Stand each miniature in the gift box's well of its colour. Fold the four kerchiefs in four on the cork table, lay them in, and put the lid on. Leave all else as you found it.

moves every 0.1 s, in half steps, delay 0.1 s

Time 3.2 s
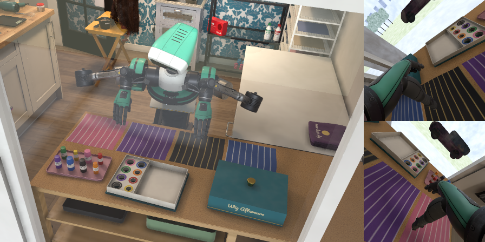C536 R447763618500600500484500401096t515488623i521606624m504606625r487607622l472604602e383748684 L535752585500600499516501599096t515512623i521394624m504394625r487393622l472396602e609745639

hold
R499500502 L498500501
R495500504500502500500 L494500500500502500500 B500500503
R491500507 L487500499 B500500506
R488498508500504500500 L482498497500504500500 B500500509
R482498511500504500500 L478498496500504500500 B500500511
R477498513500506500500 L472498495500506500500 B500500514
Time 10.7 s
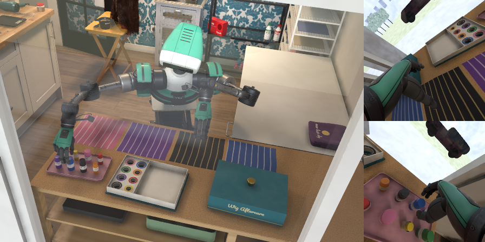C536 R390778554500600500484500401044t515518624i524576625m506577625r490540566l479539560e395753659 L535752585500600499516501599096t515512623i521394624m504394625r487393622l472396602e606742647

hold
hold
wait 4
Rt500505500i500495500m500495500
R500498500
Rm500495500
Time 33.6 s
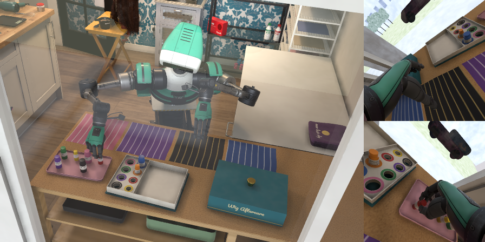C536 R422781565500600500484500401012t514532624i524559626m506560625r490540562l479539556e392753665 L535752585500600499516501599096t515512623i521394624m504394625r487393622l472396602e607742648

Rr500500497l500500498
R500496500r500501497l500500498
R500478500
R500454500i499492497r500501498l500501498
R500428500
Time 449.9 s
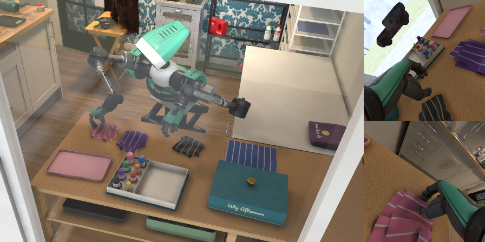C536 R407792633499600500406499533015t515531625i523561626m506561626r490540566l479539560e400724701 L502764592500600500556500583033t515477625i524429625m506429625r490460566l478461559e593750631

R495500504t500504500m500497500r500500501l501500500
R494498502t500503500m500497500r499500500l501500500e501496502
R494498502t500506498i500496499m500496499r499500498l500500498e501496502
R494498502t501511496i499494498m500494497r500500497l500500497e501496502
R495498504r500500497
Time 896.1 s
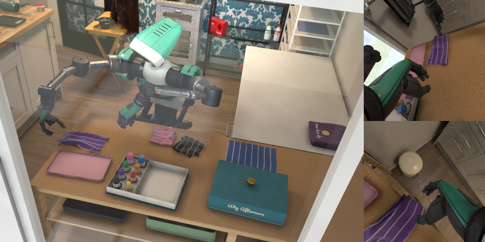C536 R358787614556583496418556503068t515505624i524588625m506588625r490540566l478539559e375738699 L450763602500600499594500535016t515469624i524437625m507438625r490459566l479461559e554732627

R513524503499522488500
R513530503498514486500
R516538500498506486500
R512536497498502486500
R510528497497500490500
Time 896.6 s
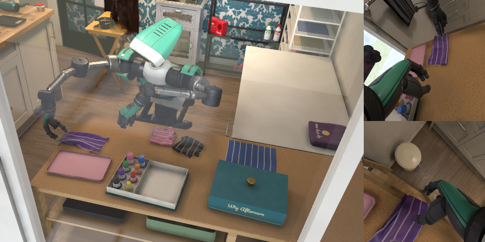C536 R362793614564576485426565517068t515505624i524588625m506588625r490540566l478539559e373741700 L450763602500600499594500535016t515469624i524437625m507438625r490459566l479461559e554732627

R508518500498500494500
R510508499499500496500
R512502499
R515498496
R518498497
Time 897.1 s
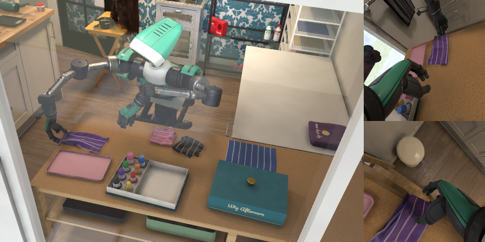C536 R364798614568572484430570516068t515505624i524588625m506588625r490540566l478539559e373744700 L450763602500600499594500535016t515469624i524437625m507438625r490459566l479461559e554732627

R522498496
R522498496
R522498496
R522498496
R517492495501500502500
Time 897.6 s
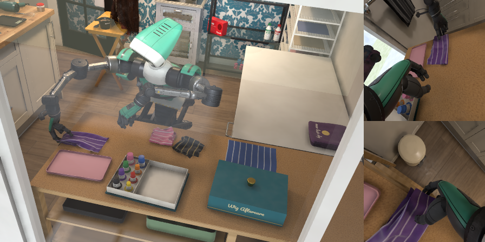C536 R369798613568572484430570516068t515505624i524588625m506588625r490540566l478539559e373744701 L450763602500600499594500535016t515469624i524437625m507438625r490459566l479461559e554732627

R512484497
R508478498501500504500
R504478501501500504500
R504478501501500504500
R502478499501500504500
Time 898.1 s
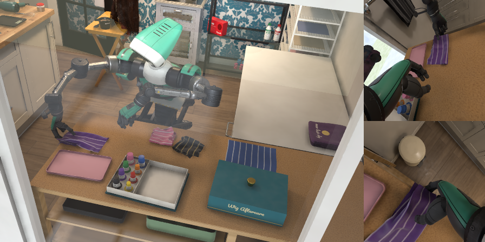C536 R372794612566574485428568517068t515505624i524588625m506588625r490540566l478539559e373742700 L450763602500600499594500535016t515469624i524437625m507438625r490459566l479461559e554732627

R504476499502500506500
R504476499502500506500
R504478501
R502482499501500502500e505484503
R502486499
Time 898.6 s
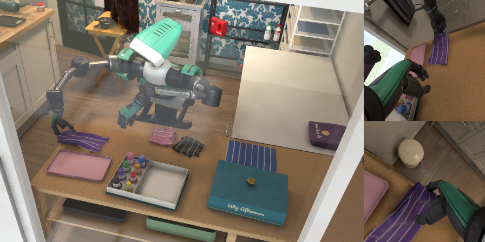C536 R373789612563576485426565518068t515505624i524588625m506588625r490540566l478539559e374739700 L450763602500600499594500535016t515469624i524437625m507438625r490459566l479461559e554732627

R502490499
hold
hold
hold
hold
R498500501499500502500t500503500i500496500m500497500
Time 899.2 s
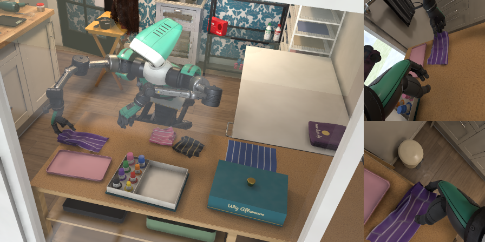C536 R373787612563576485426564518068t515505624i524588625m506588625r490540566l478539559e375737700 L450763602500600499594500535016t515469624i524437625m507438625r490459566l479461559e554732627

R496502501499500504500t500505500i500494500m500495500
R497502503501500504500i500494500m500495500
R499502502501500504500t500504500i500494500m500495500
R498502501501500504500t500504500i500495500m500495500
R498502501501500504500t500504500i500495500m500495500
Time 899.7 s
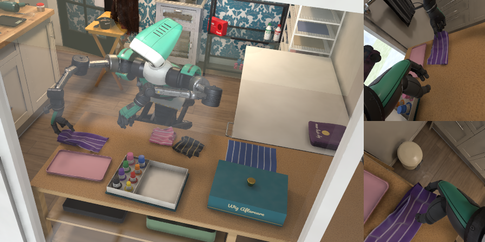C536 R372788612560578486424562518056t515510624i524580625m506582625r490540566l478539559e374737700 L450763602500600499594500535016t515469624i524437625m507438625r490459566l479461559e554732627

R498502501501500504500t500504500i500495500m500495500
R496502501501500504500t500504500i500495500m500495500
R496502501501500504500t500504500i500496500m500495500
R497502503501500504500t500504500i500496500m500495500
R499502502501500504500t500504500i500496500m500495500
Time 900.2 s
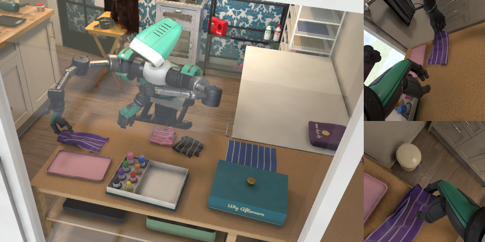C536 R371788612558580487422559518042t515516624i524573625m506574625r490540566l478539559e375737699 L450763602500600499594500535016t515469624i524437625m507438625r490459566l479461559e554732627

R496502501501500504500t500505500i500496500m500495500
R498502501501500504500t500505500i500496500m500495500
R496502501502500506500t500505500i500496500m500495500
R496502501t500505500i500496500m500495500
R496502501501500504500t500505500i500496500m500495500
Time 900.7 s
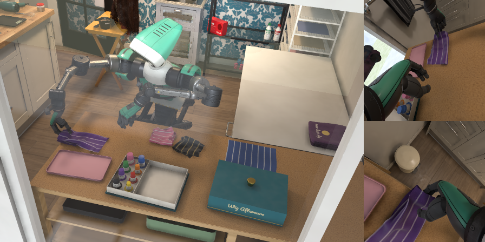C536 R370789612555583487419556519028t515523624i524567625m506566625r490540566l478539559e375737699 L450763602500600499594500535016t515469624i524437625m507438625r490459566l479461559e554732627

R499502502499500504500t500505500i500496500m500495500
R499500502499500504500t500505500i500496500m500495500
R496500501501500504500t500505500i500496500m500495500
R496500501501500504500t500505500i500496500m500495500
R496502501501500504500t500505500i500496500m500495500
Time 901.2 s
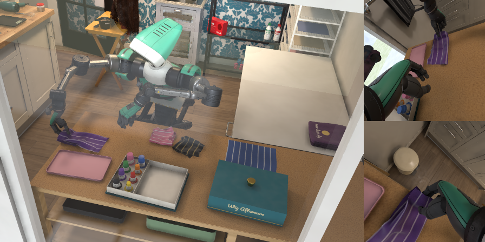C536 R369790613552585488418553519014t515531625i524561625m506558626r490540566l478539559e375737700 L450763602500600499594500535016t515469624i524437625m507438625r490459566l479461559e554732627

R496502501501500504500t500505500i500495500m500494500
R496502501501500504500t500505500i500495500m500494500
R496502501501500504500t500505500i500495500m500494500
Rt500505500i500495500m500494500
R500498500501500502500t500506500i500495500
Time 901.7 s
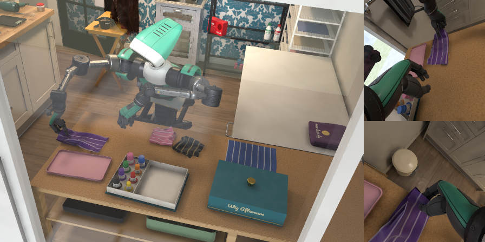C536 R368791613549586489416551520000t515537625i524554626m506550626r490540566l478539559e375737699 L450763602500600499594500535016t515469624i524437625m507438625r490459566l479461559e554732627

R501498502t500508499i500494499
Rt500508498i499497499m499496498
Rt501516494i498493497m499492495r500501498l500500499
Rt502524491i497491496m498488493r500500497l501500497
Rt502526489i497489495m498487492r500500497
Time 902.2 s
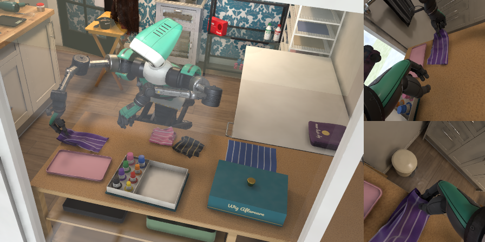C536 R368791613549587489416550520000t516538626i524550625m506549627r490540565l478539559e375736699 L450763602500600499594500535016t515469624i524437625m507438625r490459566l479461559e554732627

Rt501524490r500500497l501501497
R500498500r500500497
R498492501501500502500i495489496r500500497l500500498
R496484501502500506500m497490494r500500497l500500498
R494476502500500508500l500500498
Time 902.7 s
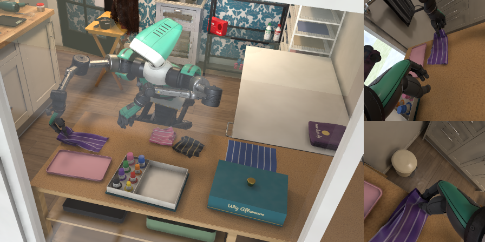C536 R368790613548587489415549520000t518540625i525552626m508547626r490540560l479540555e375736699 L450763602500600499594500535016t515469624i524437625m507438625r490459566l479461559e554732627

R494472502500500508500r500501498l500501498
R492472502503500510500i497488495r500501498l500501498
R492472502503500510500m499490494
R492474502502500508500r499501499l500501499
R495478504502500508500l500501499
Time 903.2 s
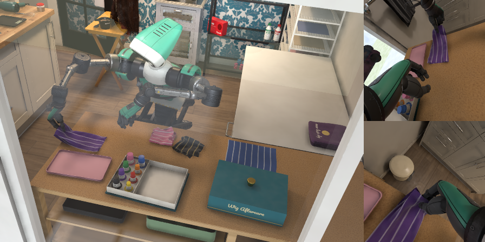C536 R366783613541591490412542521000t517540625i524552626m507547626r490541557l478541552e376733699 L450763602500600499594500535016t515469624i524437625m507438625r490459566l479461559e554732627

R496482501r500501499
R498488501501500504500r500502499
hold
hold
R501498502
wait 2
R492500502501500502500
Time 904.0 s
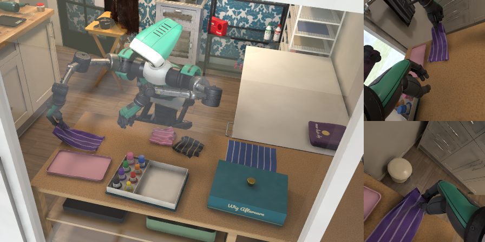C536 R365780614538592491410539521000t517540625i524552626m507547626r490543556l478542551e377732698 L450763602500600499594500535016t515469624i524437625m507438625r490459566l479461559e554732627

R482500503
R471500506501500504500
R465498508502500506500
R463498508502500506500e501496502
R462498506500500506500e501494502
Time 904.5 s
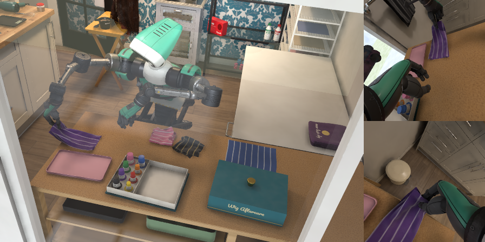C536 R360780615536593492410537521000t517540625i524552626m507547626r490543556l478542551e377732699 L450763602500600499594500535016t515469624i524437625m507438625r490459566l479461559e554732627

R460498507500500508500
R461500509502500508500
R461502509502500506500
R462500506502500506500
R465498508500500506500
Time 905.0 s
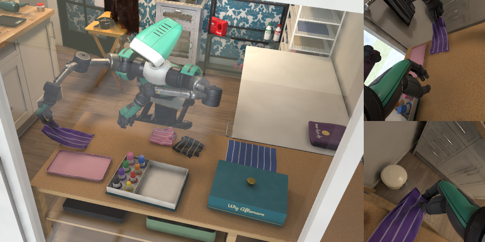C536 R350780616531595493408532522000t517540625i524552626m507547626r490543556l478542551e377732699 L450763602500600499594500535016t515469624i524437625m507438625r490459566l479461559e554732627

R471498506502500506500
R477498506501500504500
R484498502501500504500
hold
R498500501
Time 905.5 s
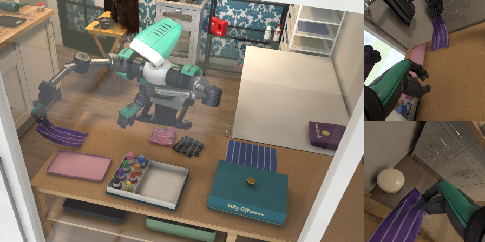C536 R343780618527596494407528522000t517540625i524552626m507547626r490543556l478542551e377733698 L450763602500600499594500535016t515469624i524437625m507438625r490459566l479461559e554732627

hold
hold
hold
R508492500501500504500 L509498504
R514486498502498508500 L521498509500498500500
R524478497502498514500 L533496514500496500500
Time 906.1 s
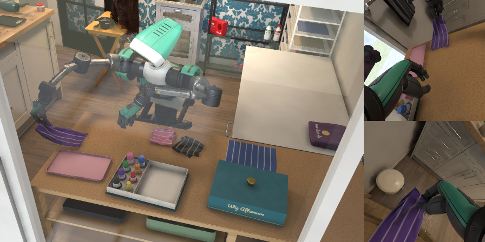C536 R343780618526596494406527522000t517540625i524552626m507547626r490543556l478542551e377733698 L450763602500600499594500535016t515469624i524437625m507438625r490459566l479461559e555733627

R529474498502498516500 L542496515500494500500
R532474497505498517500 L544494517500494500500
R534476495505498517500 L545496519500494500500
R538482494505498519500e517476493 L544496517502494499500
R538484496503498520500 L544496517
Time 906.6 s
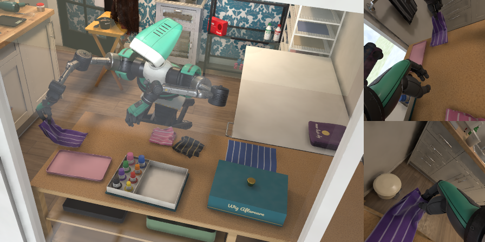C536 R349775617513599497403513521000t517540625i524552626m507547626r490543556l478542551e379728698 L460762605500600499592500539016t515469624i524437625m507438625r490459566l479461559e564734631

R538486496503498520500 L544494517500496500500
R540490495505498519500 L545496519500494500500
R542496495505498519500 L544494517
R542500495505498519500 L544496517502494499500
R538504496503498518500 L544496517
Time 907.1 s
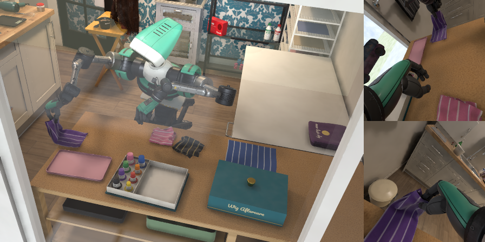C536 R358772616495600501402495520000t517540625i524552626m507547625r490543556l478542551e382724696 L471761610500600499590501543016t515469624i524437625m507438625r490459566l479461559e574736636

R538510496503498518500 L543496519502494499500
R538514496503498518500 L540494516
R538518494504498515500 L535496513500496500500
R534518495504500515500e523500479 L527498509
R534520495504500515500e523498479 L519498507499498498500e513500515
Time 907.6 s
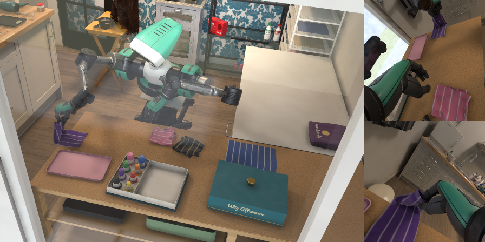C536 R367775614480598504404480518000t517540625i524552626m507547625r490543556l478542551e386724692 L481760613499600500588501547016t515469624i524437625m507438625r490459566l479461559e582739642

R534520497502500514500 L509498504
R534518497501498512500 L503496503
R534524497503498512500
R532524495503500512500
R532522495503500510500
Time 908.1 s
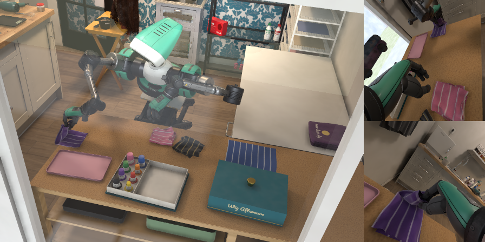C536 R375780613468595506407468516000t517540625i524552626m507547625r490543556l478542551e392725687 L484760614500600500588500548016t515469624i524437625m507438625r490459566l479461559e584739643

R530522496501500510500
R528520496501500510500
R526516497502500508500
R520512499502500506500
R514510498501500504500
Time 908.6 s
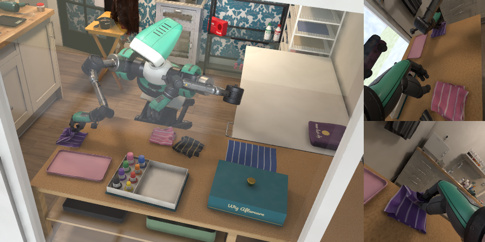C536 R382785612460592507410460516000t517540625i524552626m507547625r490543556l478542551e397728682 L484760614500600500588500548016t515469624i524437625m507438625r490459566l479461559e584739643

hold
hold
hold
hold
hold
R506502500501490502500e501488504
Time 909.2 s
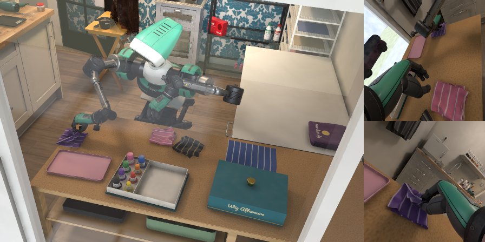C536 R384786612459591508411458516000t517540625i524552626m507547625r490543556l478542551e398729681 L484760614500600500588500548016t515469624i524437625m507438625r490459566l479461559e584739643

R513504501501480502500
R516502500499476502500
R516502500499476502500
R512502499501478502500
R508504500500484500500
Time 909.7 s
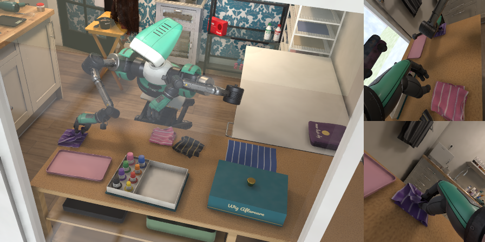C536 R387787611456590500410456501000t517540625i524552626m507547625r490543556l478542551e397726683 L484760614500600500588500548016t515469624i524437625m507438625r490459566l479461559e584739643

R504500501500490500500
hold
hold
hold
R502498499t500523491
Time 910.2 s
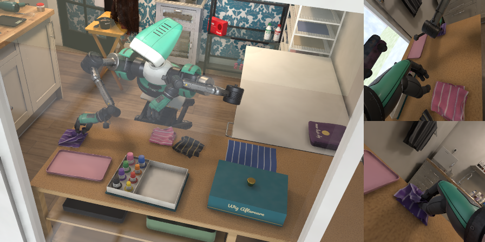C536 R388787611456590498410456495000t517540625i524552626m507547625r490543556l478542551e395725685 L484760614500600500588500548016t515469624i524437625m507438625r490459566l479461559e584739643

R504498499t499516494i498493497m498496497r500499502l500499501
R508496498t498503498i500502499m499506499r500499504l500499503
R510496497t498494499i500509499m500513500r500497507l501497506
R512494497t498491499i500509499m500514500r500498507l501498507
R514496498t498491500i500508500m500510501r500499505
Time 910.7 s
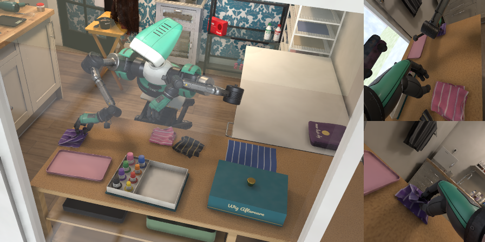C536 R389787611456590498410456495003t516538624i524557625m506556625r490541561l478539556e396725684 L484760614500600500588500548016t515469624i524437625m507438625r490459566l479461559e584739643

R516496498t499496500i500503500m500503500
R517496495r500500502
R519498495i500499500m500499500l500500501
R519500495
R517500495
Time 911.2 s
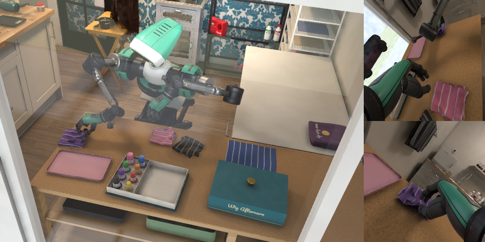C536 R393786610456590498410456495015t515532624i524562625m506562625r490540566l479539560e398725683 L484760614500600500588500548016t515469624i524437625m507438625r490459566l479461559e584739643

R515498496
hold
hold
R500500500
hold
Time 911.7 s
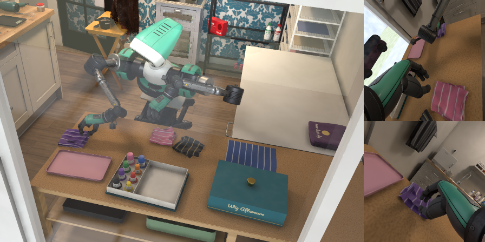C536 R396786609456590498410456495014t515532624i524561625m506561625r490540566l478539560e400726681 L484760614500600500588500548016t515469624i524437625m507438625r490459566l479461559e584739643

hold
R502488501501498496500e498486509
R504478501499494490500
R509466502500492485500
R512462505502490485500
R512464507504484484500
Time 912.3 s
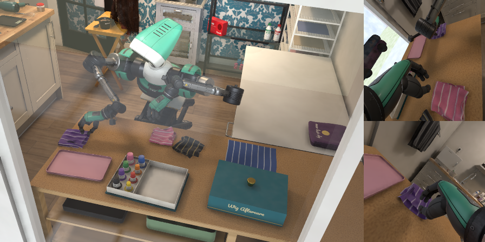C536 R397782609463593497408463491014t515532624i524561625m506561625r490540566l478539560e398723684 L484760614500600500588500548016t515469624i524437625m507438625r490459566l479461559e584739643

R512472505505478486500
R510478506505474486500
R510482506506472486500
R510480506506472486500e472484535
R510478507507472488500
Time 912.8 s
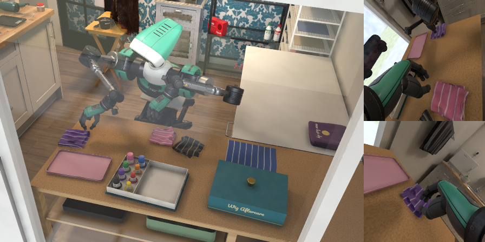C536 R401776610475597495408475471014t515532624i524561625m506561625r490540566l478539560e392719691 L484760614500600500588500548016t515469624i524437625m507438625r490459566l479461559e584739643

R512476507505472488500
R512478507506472486500
R512478507506472486500
R512478507506472486500
R512476507505472486500
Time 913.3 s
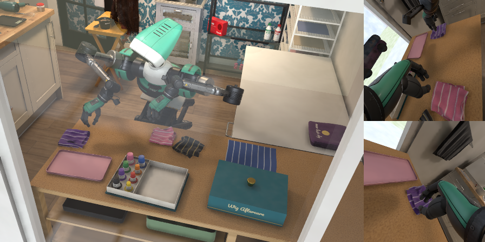C536 R404771612487599496416487448014t515532624i524561625m506561625r490540566l478539560e385716699 L484760614500600500588500548016t515469624i524437625m507438625r490459566l479461559e584739643

R512476507507474488500
R512478507505476488500
R512482505505478488500e488498518
R507488504504482491500
R505490503503488495500
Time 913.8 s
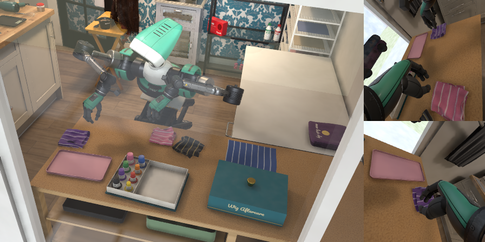C536 R407766613498600499428498431014t515532624i524561625m506561625r490540566l478539560e380717704 L484760614500600500588500548016t515469624i524437625m507438625r490459566l479461559e584739643

R503496503
hold
hold
hold
R500498500 B500501503
B501503513
